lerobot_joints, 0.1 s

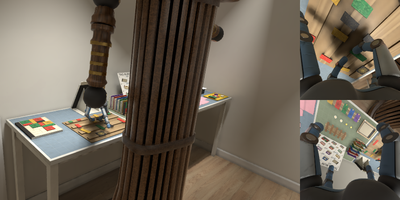R joints 78 77 -90 123 79 -97 -45, 534 -402 1246, 0 0 -100, 0 100 0, 195, tips 0 -110 179, 109 0 179, 0 109 179, -109 0 179. L joints -38 -15 13 108 2 -92 124, 413 121 848, 3 1 -100, 15 -99 -1, 29, tips 0 24 163, 145 0 159, 0 -25 163, -146 0 157. Torso joints 610. Base. Camera -936 681 1470, 77 -56 -29, -56 -82 11
{"right_j1.pos": 78.2, "right_j2.pos": 77.3, "right_j3.pos": -90.1, "right_j4.pos": 123.4, "right_j5.pos": 79.3, "right_j6.pos": -96.9, "right_j7.pos": -45.4, "right_grip.pos": 100, "right_thumb_x.pos": 0.0, "right_thumb_y.pos": -109.6, "right_thumb_z.pos": 178.9, "right_index_x.pos": 109.4, "right_index_y.pos": 0.0, "right_index_z.pos": 179.0, "right_middle_x.pos": 0.0, "right_middle_y.pos": 109.4, "right_middle_z.pos": 179.0, "right_ring_x.pos": -109.4, "right_ring_y.pos": 0.0, "right_ring_z.pos": 179.0, "left_j1.pos": -37.9, "left_j2.pos": -14.9, "left_j3.pos": 13.2, "left_j4.pos": 108.4, "left_j5.pos": 2.0, "left_j6.pos": -92.3, "left_j7.pos": 123.9, "left_grip.pos": 15, "left_thumb_x.pos": 0.0, "left_thumb_y.pos": 24.2, "left_thumb_z.pos": 163.0, "left_index_x.pos": 144.5, "left_index_y.pos": 0.0, "left_index_z.pos": 159.0, "left_middle_x.pos": -0.1, "left_middle_y.pos": -24.6, "left_middle_z.pos": 162.6, "left_ring_x.pos": -146.1, "left_ring_y.pos": 0.0, "left_ring_z.pos": 157.3, "t1.pos": 609.6, "forward.pos": 0.0, "left.pos": 0.0, "turn_left.pos": 0.0}

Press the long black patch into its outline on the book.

{"right_j1.pos": 78.2, "right_j2.pos": 77.3, "right_j3.pos": -90.1, "right_j4.pos": 123.4, "right_j5.pos": 79.3, "right_j6.pos": -96.9, "right_j7.pos": -45.4, "right_grip.pos": 100, "right_thumb_x.pos": 0.0, "right_thumb_y.pos": -109.6, "right_thumb_z.pos": 178.9, "right_index_x.pos": 109.4, "right_index_y.pos": 0.0, "right_index_z.pos": 179.0, "right_middle_x.pos": 0.0, "right_middle_y.pos": 109.4, "right_middle_z.pos": 179.0, "right_ring_x.pos": -109.4, "right_ring_y.pos": 0.0, "right_ring_z.pos": 179.0, "left_j1.pos": -38.8, "left_j2.pos": -14.2, "left_j3.pos": 7.0, "left_j4.pos": 107.6, "left_j5.pos": 0.3, "left_j6.pos": -91.7, "left_j7.pos": 134.1, "left_grip.pos": 15, "left_thumb_x.pos": 0.0, "left_thumb_y.pos": 24.6, "left_thumb_z.pos": 162.8, "left_index_x.pos": 146.5, "left_index_y.pos": 0.0, "left_index_z.pos": 157.6, "left_middle_x.pos": -0.1, "left_middle_y.pos": -24.7, "left_middle_z.pos": 162.5, "left_ring_x.pos": -146.5, "left_ring_y.pos": 0.0, "left_ring_z.pos": 156.8, "t1.pos": 609.6, "forward.pos": 0.1, "left.pos": -0.1, "turn_left.pos": 0.0}
